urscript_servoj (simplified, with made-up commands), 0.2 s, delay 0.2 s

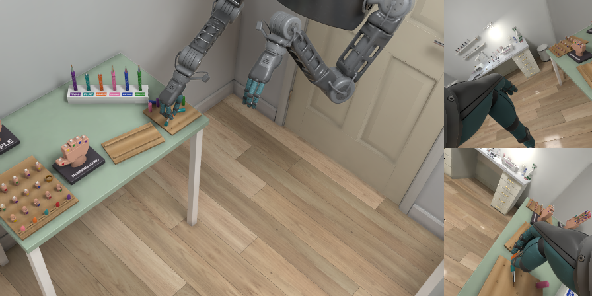R joints -12 21 -3 110 5 -61 25, 462 -318 847, 1 0 -100, 98 -20 0, 5, tips 15 37 124, 24 57 125, 6 57 125, -10 41 57. L joints 25 -9 -37 120 -16 -115 29, 460 -3 1138, 0 0 -100, -100 0 0, 96, tips 15 12 123, 21 -106 124, 4 -106 125, -13 -107 122. Torso joints 467. Base. Camera 1612 474 2301, -58 -29 -76, -52 85 7
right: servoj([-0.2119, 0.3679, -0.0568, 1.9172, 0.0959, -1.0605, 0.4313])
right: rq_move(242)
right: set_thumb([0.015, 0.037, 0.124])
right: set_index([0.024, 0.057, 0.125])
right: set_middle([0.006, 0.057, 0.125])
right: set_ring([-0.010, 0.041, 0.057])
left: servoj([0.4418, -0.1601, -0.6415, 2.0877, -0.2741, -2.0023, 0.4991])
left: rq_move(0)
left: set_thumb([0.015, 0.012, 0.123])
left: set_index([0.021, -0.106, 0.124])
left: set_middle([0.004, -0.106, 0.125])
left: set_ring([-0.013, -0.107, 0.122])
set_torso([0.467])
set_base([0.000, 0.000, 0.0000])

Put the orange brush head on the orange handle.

right: servoj([-0.2109, 0.3729, -0.0518, 1.9329, 0.1043, -1.0789, 0.4295])
right: rq_move(255)
right: set_thumb([0.015, 0.048, 0.120])
right: set_index([0.023, 0.051, 0.123])
right: set_middle([0.006, 0.051, 0.122])
right: set_ring([-0.010, 0.042, 0.056])
